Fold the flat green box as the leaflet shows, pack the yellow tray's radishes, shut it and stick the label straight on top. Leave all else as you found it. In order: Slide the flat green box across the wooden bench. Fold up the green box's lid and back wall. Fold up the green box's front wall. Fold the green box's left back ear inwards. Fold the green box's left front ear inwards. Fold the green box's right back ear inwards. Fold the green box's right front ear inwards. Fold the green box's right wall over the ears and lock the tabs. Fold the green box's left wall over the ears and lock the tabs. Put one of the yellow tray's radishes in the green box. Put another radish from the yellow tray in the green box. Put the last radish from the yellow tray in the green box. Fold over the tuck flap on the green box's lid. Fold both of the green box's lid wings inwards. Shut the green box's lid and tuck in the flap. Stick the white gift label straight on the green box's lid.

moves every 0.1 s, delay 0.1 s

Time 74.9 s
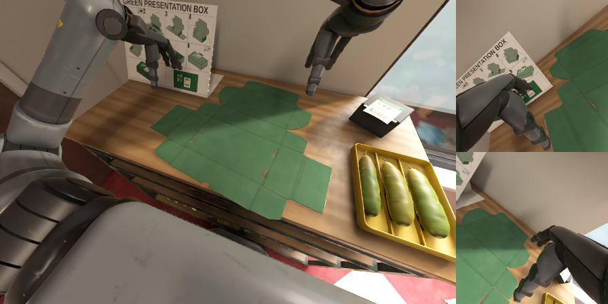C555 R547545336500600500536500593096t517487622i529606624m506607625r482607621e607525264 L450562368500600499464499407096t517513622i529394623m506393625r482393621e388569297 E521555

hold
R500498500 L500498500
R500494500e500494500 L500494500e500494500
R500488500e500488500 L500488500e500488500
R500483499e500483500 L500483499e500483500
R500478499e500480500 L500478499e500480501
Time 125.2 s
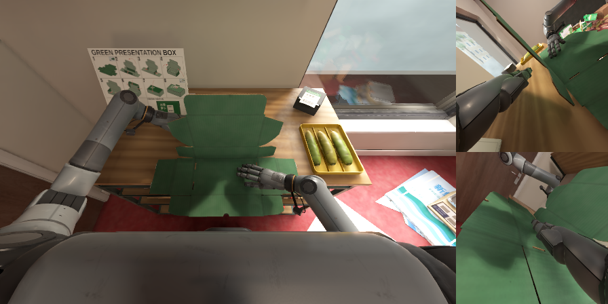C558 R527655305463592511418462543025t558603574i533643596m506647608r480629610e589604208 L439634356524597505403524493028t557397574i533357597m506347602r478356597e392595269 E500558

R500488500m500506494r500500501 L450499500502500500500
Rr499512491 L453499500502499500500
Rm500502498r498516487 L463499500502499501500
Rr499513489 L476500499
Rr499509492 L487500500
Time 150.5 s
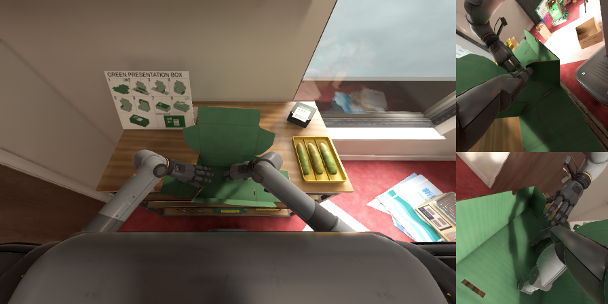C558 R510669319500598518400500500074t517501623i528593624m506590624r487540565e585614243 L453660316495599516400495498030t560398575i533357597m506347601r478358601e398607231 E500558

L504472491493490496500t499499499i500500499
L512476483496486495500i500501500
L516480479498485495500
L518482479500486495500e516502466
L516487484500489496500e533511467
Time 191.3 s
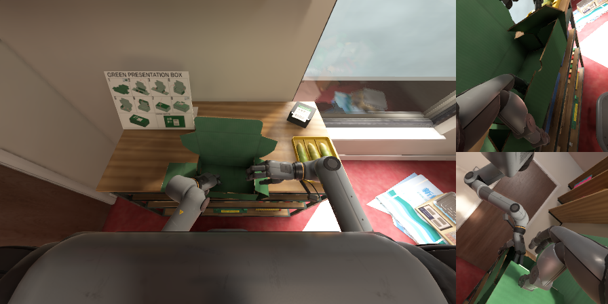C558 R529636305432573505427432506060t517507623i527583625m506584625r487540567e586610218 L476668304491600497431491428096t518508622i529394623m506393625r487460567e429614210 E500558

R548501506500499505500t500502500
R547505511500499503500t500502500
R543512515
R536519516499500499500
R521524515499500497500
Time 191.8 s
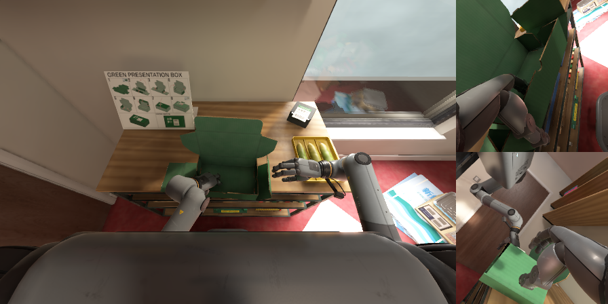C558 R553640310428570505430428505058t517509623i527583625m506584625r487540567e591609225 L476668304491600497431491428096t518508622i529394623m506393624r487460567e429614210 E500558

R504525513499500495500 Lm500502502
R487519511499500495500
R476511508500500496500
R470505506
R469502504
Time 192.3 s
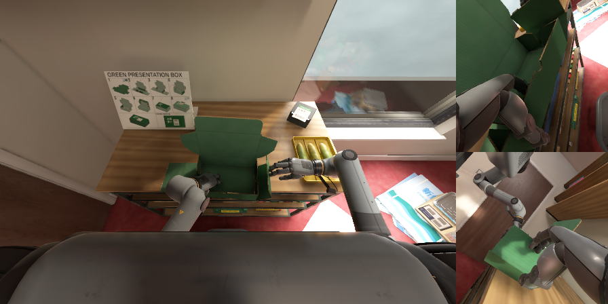C558 R548648314433574505426433505058t517509623i527583625m506584625r487540567e589611230 L476668304491600497431491428096t518508622i529394623m506393624r487460567e429614210 E500558

R470501504
R472503503
R474505503
R477507503 Lm500502503
R482506503
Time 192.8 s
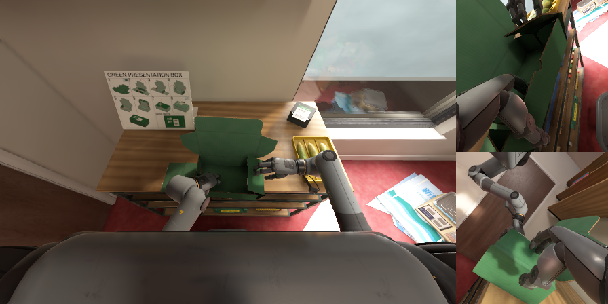C558 R532650316433574505426433505058t517509623i527583625m506584624r487540567e583614230 L476668304491600497431491428096t518508622i529394623m506393624r487460567e429614210 E500558

R488504502
R494503502
Lm500502501
R499501502t500501501
Rm500499500
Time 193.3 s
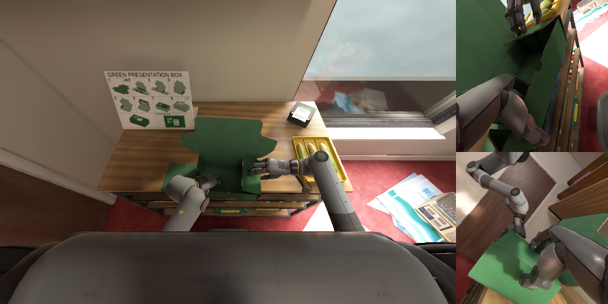C558 R529651316433574505426433505058t517509623i527583625m506584625r487540567e582615231 L476668304491600497431492428096t518508622i529394623m506393625r487460567e429614210 E500558

hold
hold
R497504501502500492500t500499500i500496500m500496500
R495506501503501485500i500495500m500495500 Lm500502501
R494508500504501482500m500495500
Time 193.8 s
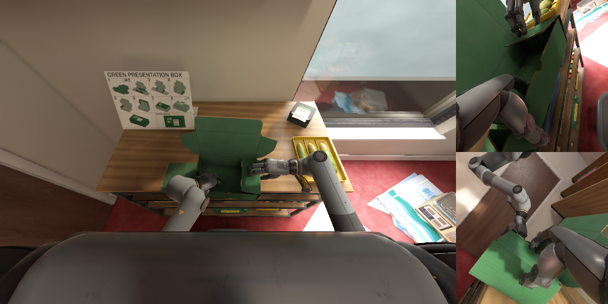C558 R528653316442581507419442504056t517509624i527581625m506582625r487540567e583614229 L476668304491600497431491428096t518508622i529394623m506393625r487460567e429614209 E500558

R496508500504501482500t500499500i500495500m500500499
R497508501504502482500t500505500i500498500m500498500 Lm500502502
R497509501504502481500t500506500i500498500m500498500r500500498
R498509500504502481500t500506500i500498500m500497500
R499509501504503482500t500506499i500496499m500496499r500500498
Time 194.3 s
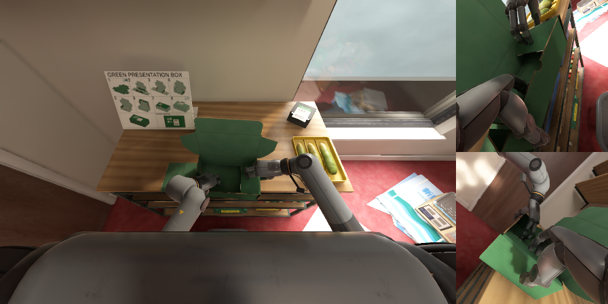C558 R527657316473595515404472503048t517513624i526578625m506578624r487540565e587612227 L476668304491600497431491428096t518508622i529394623m506393624r487460567e429614210 E500558

R499510501505503482500i500496500r500500498e497501496
R499509501505503481500t500504499i500494500m500496500
R499507502504504481500t500503500i500494500m500496500
R500507502504504483500t500503500m500496500
R502506503503503489500t500504500i500496500m500496500
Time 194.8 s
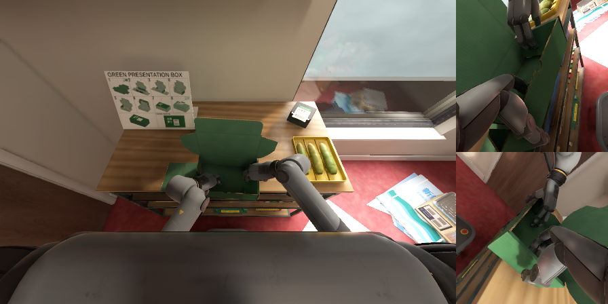C558 R528661316507597523400505509036t517519623i526572624m506572624r487540564e585613226 L476668304491600497431491428096t518508622i529394623m506393624r487460567e429614210 E500558

R504504502502501496500t500504500i500495500m500497500
R505503502m500497500
R505503502t500503500i500495500m500497500
R504502502500500501500t500503499i500494499m500496500
R504501502500499503500t500504499
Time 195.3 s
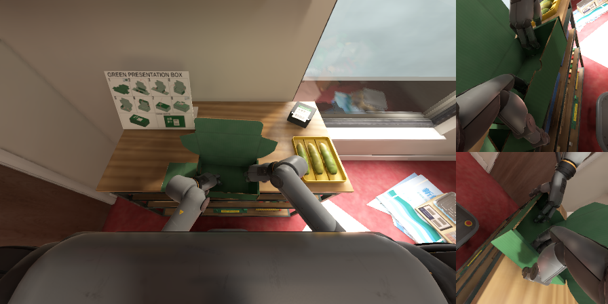C558 R529662315510596525401508510029t517524623i526570625m506569624r487540564e585613225 L476668304491600497431491428096t518508622i529394623m506393624r487460567e429614210 E500558

R504500502500499504500i499494499m500496499
R503500502500499504500t500503500m500496499
R503500502500499503500t500503500i499493499m500495499
R503500502501499503500t500504500i499493499m500495499r500500499
Rt500505499i499492498m500494498
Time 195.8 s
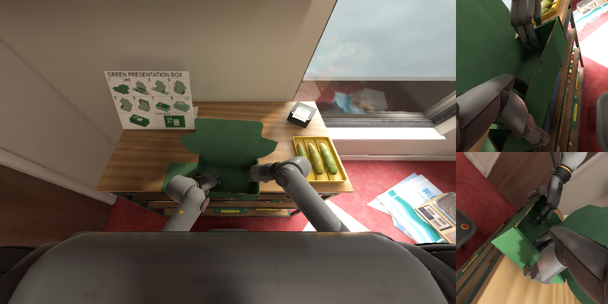C558 R530662315503597526400501508022t517529622i525568625m506567625r487540563e587611224 L476668304491600497431491428096t518508622i529394623m506393624r487460567e429614210 E500558

Rt500506499i499491498m500493498
Rt501506499i499490498m500492498r500501499
Rt501506499i499489498m500492498
Rt501507498m500492497
R504501502499500500500t501508498i499489497m500492497r500500499 Lm500503502
Rt501509497m500491497
Rt501510497i499488497r500500499
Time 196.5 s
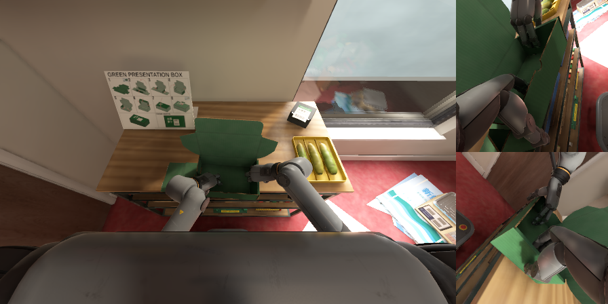C558 R530661315502597525400500507017t517532622i525566625m506565625r487541561e587611224 L476668304491600497431491428096t518508622i529394623m506393624r487460567e429614210 E500558

Rt501511496i499488496m500490496r500500499
Rt501512496i499487496
Rt501513496m500489496r500500499
R503501502i499486496
R502501502t502514495m500489495
R501501502t502516494i499485495m500488495r500501499
hold
Rt502518493m500488495
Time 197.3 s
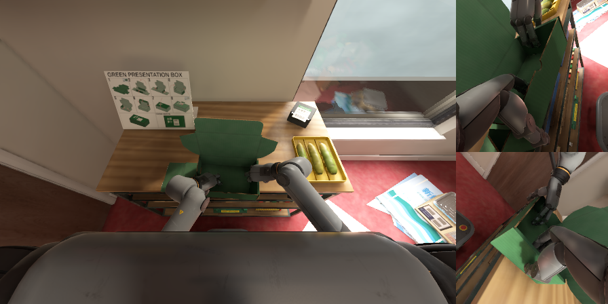C558 R529662315502597525400500508016t517532622i525565625m506564624r487542559e587611224 L476668304491600497431491428096t518508622i529394623m506393625r487460567e429614210 E500558

hold
Rt503520493i499485495m500488495r500500499
Rt503521492m500487494
Rt503522492i499484495r500500499
hold
Rt503524491i499483494m500486494r500500499
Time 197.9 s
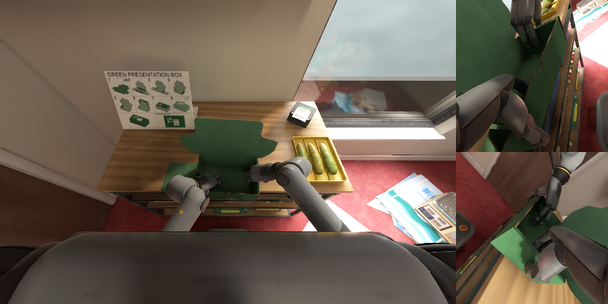C558 R529662315502597525400500508016t517532622i525565625m506564624r487542558e587611224 L476668304491600497431491428096t518508622i529394623m506393625r487460567e429614210 E500558

hold
Rt503525490i499482494m500485494
hold
R500500502500500500500t504527489i499482494m500484494r500501499
hold
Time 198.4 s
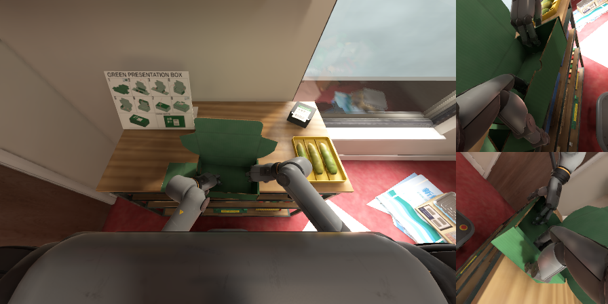C558 R530662315502597525400500507009t517535621i525560624m506559623r487542557e587611224 L476668304491600497431491428096t518508622i529394623m506393625r487460567e429614210 E500558

R498500502t504526489
Ri499488496m500488495
Rt504526488
hold
hold
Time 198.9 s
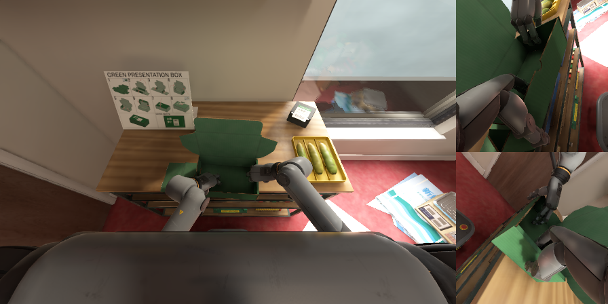C558 R530662316502597526400500507004t517536622i524556624m506556624r486543556e587611224 L476668304491600497432491428096t518508622i529394623m506393625r487460567e429614210 E500558

hold
Lm500502501
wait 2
Rt503525489m500489494
R498505502t502519493i499492497m500492496 Lm500502502
R499512502t501515495i500494498m500494497
R499515502500500500500t501512496i500496499m500496498
R499516502t502510497i500495498 Lt500501500m500503502
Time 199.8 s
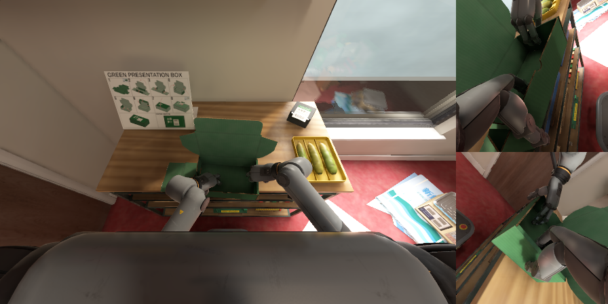C558 R530662316502596527400500507004t516535622i524556624m506556623r486543556e587611225 L476668305490599497432491427096t518508622i529394623m506392624r487460567e429615210 E500558

R499516502t502508498 Lt500504500m500504502
R500516501498500499500t501508498i500497499m500497499 L498511499t499504500
R500516501498500497500t501508498m500498500 Lt500503500
R500517501497500497500m500499500 Lt500501500m500505502
R500517501497500497500t501508498
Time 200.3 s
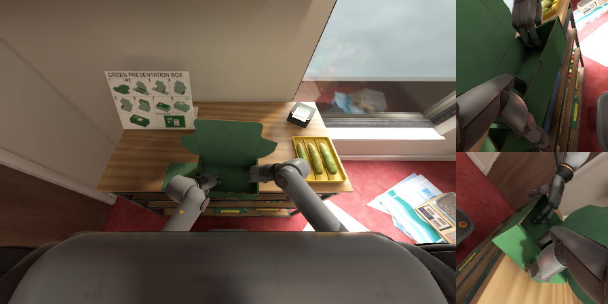C558 R530663317504596528400502507006t517533622i524555623m506555623r486543554e587612225 L476668305491600497432491428096t517513622i529394623m506392624r487460567e429615210 E500558

R501517501497500497500t501508498
R501517500496500498500i500499500
R501517500496500499500t501508498 L498511499m500506502
hold
R501517500 Lm500506503
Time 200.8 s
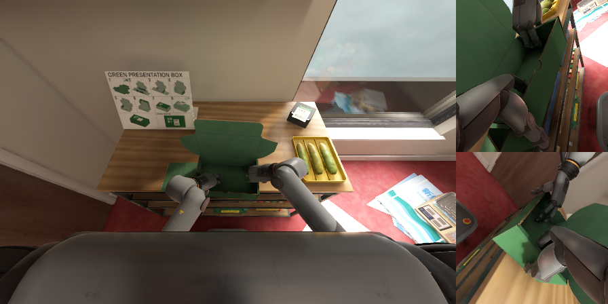C558 R530664317509595528401507507006t516532623i524555624m506555623r486542553e586612226 L476668305491600497432492428096t517513622i529394623m506392624r487460567e429615210 E500558

Lm500507503
R502517500
Rt501508498
L498509499
L497505500495501503500
L497498501496502502500t499499500m500508502
L496490502498502501500
L494481504500504499500
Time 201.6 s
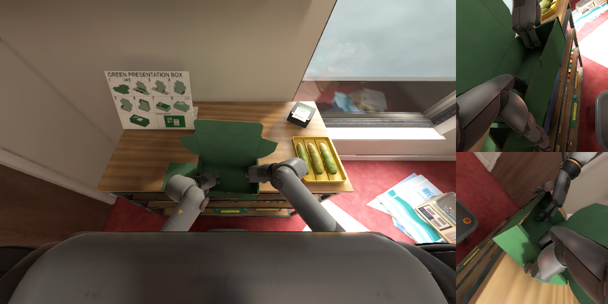C558 R530664316509595529401507507006t516532623i524554624m506554623r486542553e586612225 L475667304490599496431490428096t517513622i529394623m506394626r487460567e428615210 E500558

L491476505502507497500t500501500m500497499
L488476506504511495500m500495498
L484477507505513493500m500495498
L480480509505513492500m500497499
L477484510505514491500e469489505
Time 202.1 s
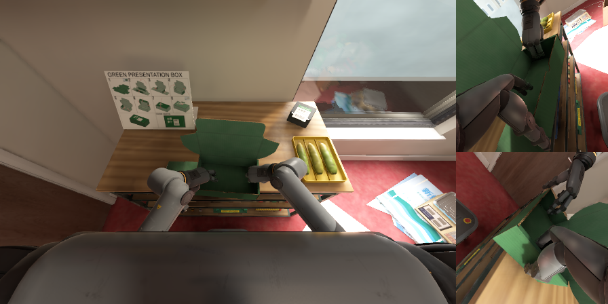C558 R530664316509595528401507507007t516531623i524554624m506554623r486542553e586612225 L469654307499600504419502442096t516513622i529394623m506394625r487460567e414611212 E500558

L473490510505514491500e470487505
L469495510504512490500e472486505
L465500509504511489500e476487503
L462504508505509487500e482489502
L460507506504508486500e489493503
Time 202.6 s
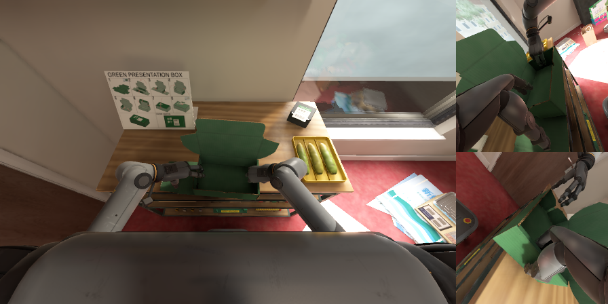C558 R530664316509595528401507507007t516531623i524554624m506554623r486542553e586612225 L452650311520597512410523463096t516513622i529394623m506393625r487460567e401604214 E500558

L459509505504508485500
L461509505504507486500
L463509505504506487500
L471507505503505490500
L481505504502504493500
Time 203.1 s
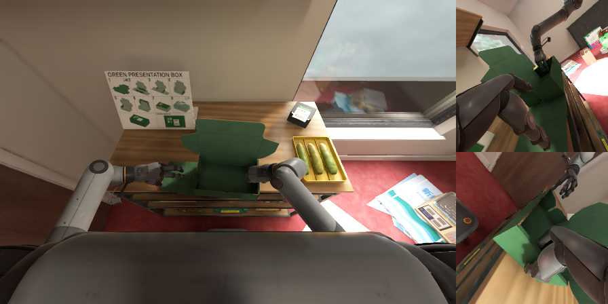C558 R530664316509595528401508507007t516531623i524554624m506554623r486542553e586612225 L431654313546587517416549476096t516513622i529394623m506393625r487460567e399605220 E500558

L491503503501502496500
hold
hold
hold
hold
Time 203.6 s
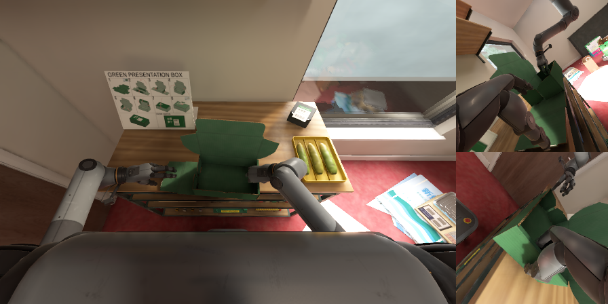C558 R530664316509595528401508507007t516531623i524554624m506554623r486542553e586612225 L428654313551584517418554480096t516513622i529394623m506393625r487460567e398605222 E500558

hold
L501502502
hold
L501501503
hold
hold
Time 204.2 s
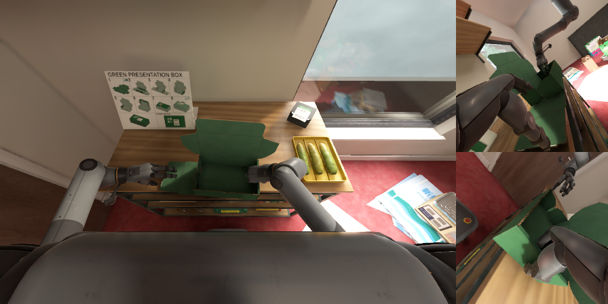C558 R530664316509595528401508507007t516531623i524554624m506554623r486542553e586612225 L428654314551584517418553480096t516513622i529394623m506393625r487460567e398605222 E500558

R502514499497500501500t502511497i500498499m500499499 L501501502
R502513499t503519494i500494498m500495498r500500504
R502510499498500501500t503523492i499492497m500493497
R502507498499500500500t503524491i499491496m500492497
R501505498t503524491i499490496
R501504498499500501500
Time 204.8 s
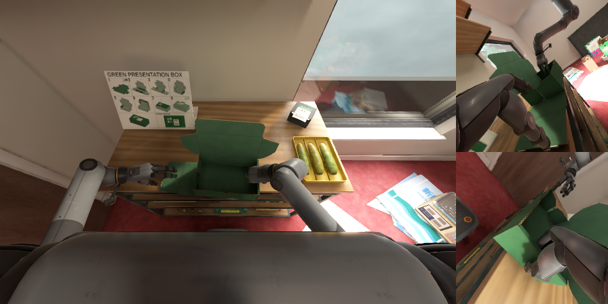C558 R530664315510595529401508507004t517533623i524554624m506554623r486543554e586612223 L428654313551585517418553479096t516513622i529394623m506393625r487460567e398605221 E500558

R501504499499498501500m500491495
R501505499499497501500r500500502
R501505500499496501500
R501505501499495500500
R501505501499495500500
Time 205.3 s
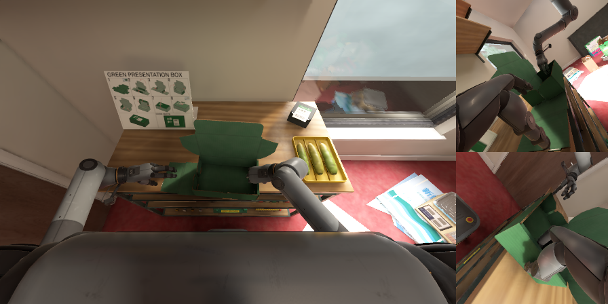C558 R530664316508595530400508500004t517534623i524555624m506554623r486543554e588611225 L428654313551585517418553479096t516513622i529394623m506393625r487460567e398605221 E500558

R501505501499495501500
R501504502499496501500
R501505502499497500500
hold
hold
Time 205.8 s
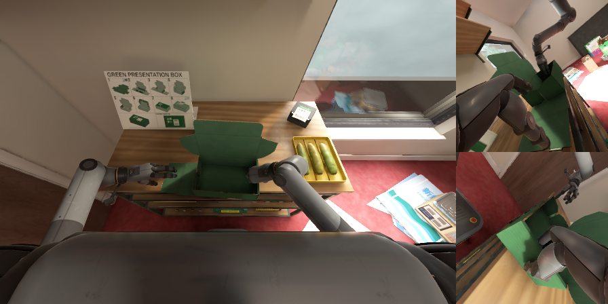C558 R530664316506595531400508494004t517534623i524555624m506553623r486543555e590610228 L428654313551585517418553479096t516513622i529394623m506393625r487460567e398605221 E500558

R500504500
R500503500
R500502499
R500501498499499500500
R500501497499498500500t501522492i499487495
R500501496499497500500
R500501496
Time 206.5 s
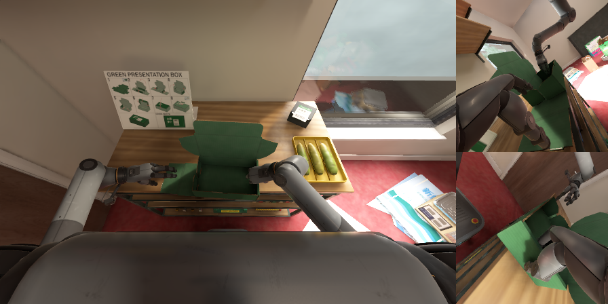C558 R530664315505595530401508492004t517534623i524555625m506553623r486543555e591610227 L428654313551585517418553479096t516513622i529394623m506393625r487460567e398605221 E500558

R500501497500498500500
R500501498
hold
hold
R500501499499499500500
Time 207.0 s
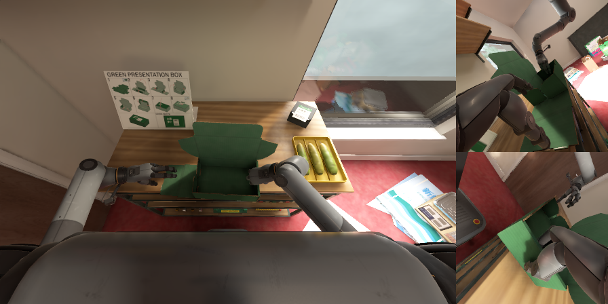C558 R530664314505595530401508491004t517534623i524556625m506553623r486543555e591610227 L428654313551585517418553479096t516513622i529394623m506393625r487460567e398605221 E500558

R500501499500497500500
R500500499500496500500
R500500499500496500500
hold
hold
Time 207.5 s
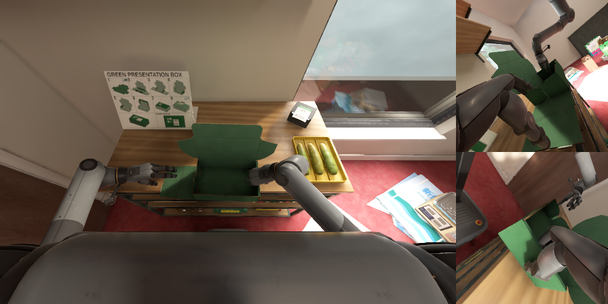C558 R530664314503595530401508486004t517534623i524556625m506553623r486543556e592609228 L428654313551585517418553479096t516513622i529394623m506393625r487460567e398605221 E500558

hold
hold
R500500499
R501500498
hold
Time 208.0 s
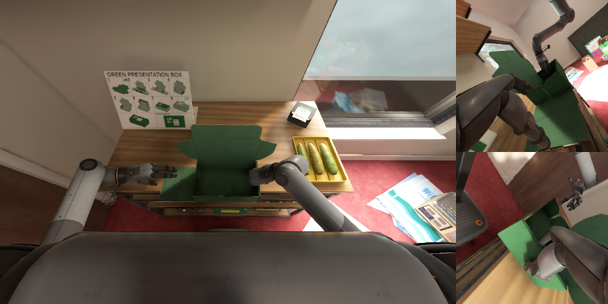C558 R530664313503595530401508486004t517534623i524556625m506553623r486543556e592609228 L428654313551585517418553479096t516513622i529394623m506393625r487460567e398605221 E500558

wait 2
Rt500511496i499493497m500496498
Rt500499500i500499500m500499500
Ri500501500m500501500
Rt500499500i500502500m500502500
Rt500499500i500502500m500503500
Rt500498500i500503500m500503500
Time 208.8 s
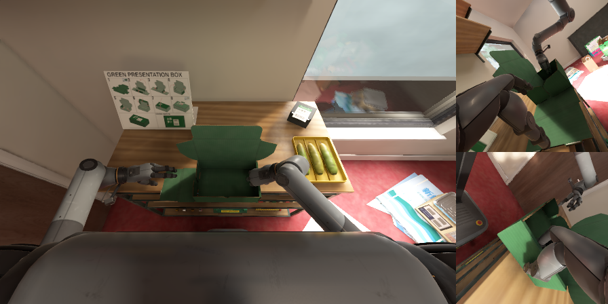C558 R530663313503595530401508485009t518531623i524558625m506555623r486543556e593609228 L428654313551585517418553479096t516513622i529394623m506393625r487460567e398605221 E500558

Rt499492500i501510500m500510501r500499502
Rt499486500i501515500m500516501r500498508
Rt499483500i502517500m500519501r500498507
R500501500t500482500i502518500m500520500r500497508
Rt500482500i502518500m500519500r500498508
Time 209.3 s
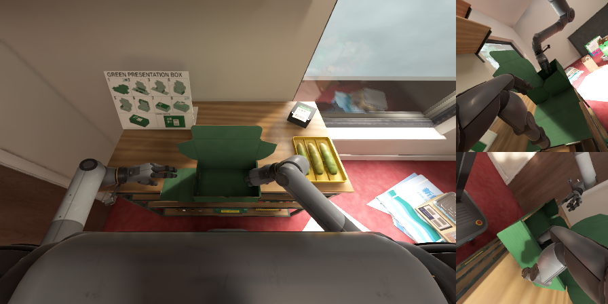C558 R530663314503595531401508485042t517516623i526575625m506574624r487541561e593609228 L428654313551585517418553479096t516513622i529394623m506393625r487460567e398605221 E500558

Ri501514500m500514500r500499509
Rt500494500m500508500
Rr500502508
Rr500503508
Rr500503508
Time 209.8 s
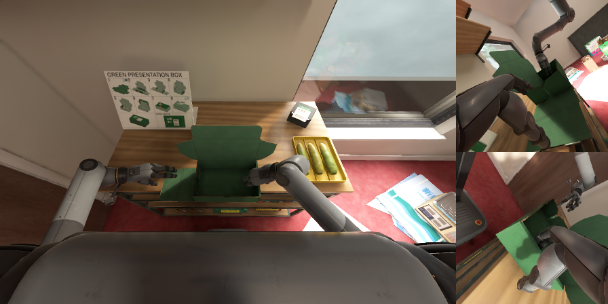C558 R530662314503595532401508486073t517502623i528591625m506591624r487539566e593609228 L428654313551585517418553479096t516513622i529394623m506393625r487460567e398605221 E500558

R500506500498500500500r500503508
R500506500r500503508
hold
R501505500
R501497502r500500498
R500488500r500499495e499500500
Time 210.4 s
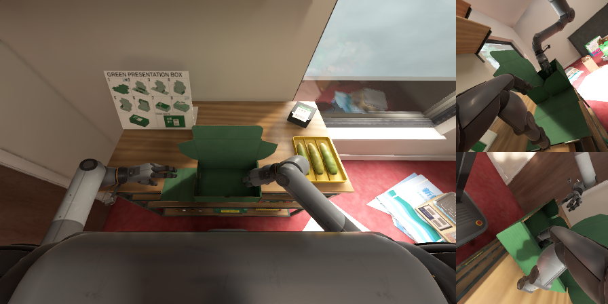C558 R530663313503595530401508485073t517502623i528591625m506591624r487542573e593609228 L428655313551585517418553479096t516513622i529394623m506393625r487460567e398605221 E500558

R500481499r500499495
R500474499r500499496
R498472501499501501500
R494474502498504502500
R489479503496508503500
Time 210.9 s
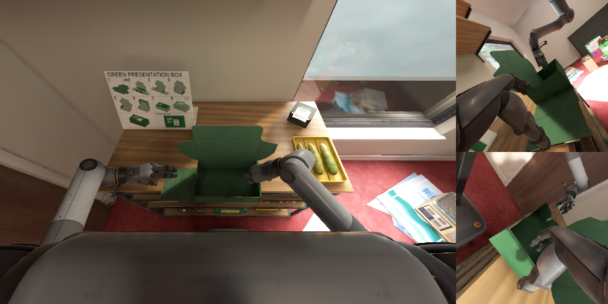C558 R530651314502596529401507487073t517502623i528591625m506591624r487540567e594608229 L428655313551585517418553479096t516513622i529394623m506393625r487460567e398605221 E500558

R483484505495511504500
R476490506494511504500e480514509
R470497507494510503500
R468508508495508502500
R472521507497505501500
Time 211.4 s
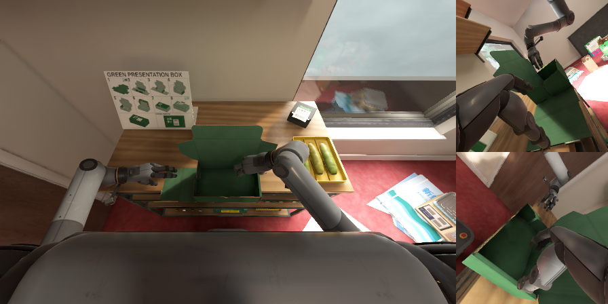C558 R519645316501598520400501504073t517502623i528591625m506591624r487540567e586613234 L428654313551585517418553479096t516513622i529394623m506393625r487460567e398605221 E500558

R480530505498503501500
R489535502
R496534500
R500528499e495502494
R500521500
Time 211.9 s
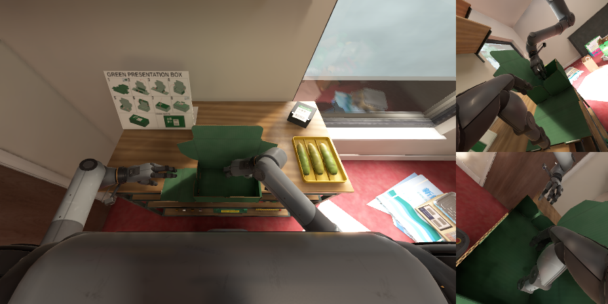C558 R510661318501599516400500509073t517502623i528591625m506591624r487540567e580617236 L428654313551585517418553479096t516513622i529394623m506393625r487460567e398605221 E500558

R500516500
R500512500
R500508500
R500504500
hold
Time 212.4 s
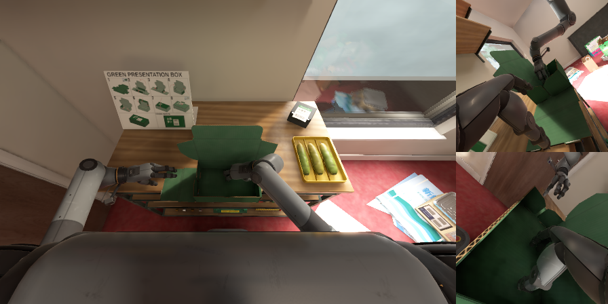C558 R510668318501599517400499509073t516502623i528591625m506591624r487540567e578617236 L428654313551585517418553479096t516513622i529394623m506393625r487460567e398605221 E500558

hold
hold
R501507499
R501509499
R501511499
Rt501501500i500502499
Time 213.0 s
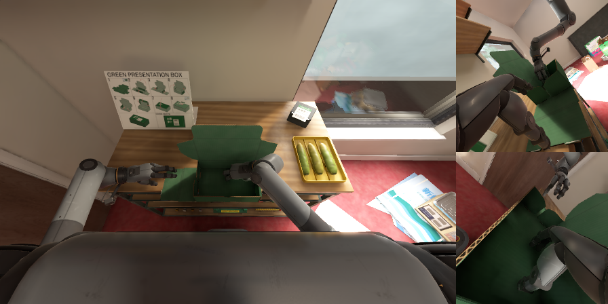C558 R509669319500598518400499509073t516501623i528590625m506591624r487540567e578617236 L428654313551585517418553479096t516513622i529394623m506393625r487460567e398605222 E500558

R502512500
Rt502503501
R502512499
hold
Ri500503501
Rt503504501
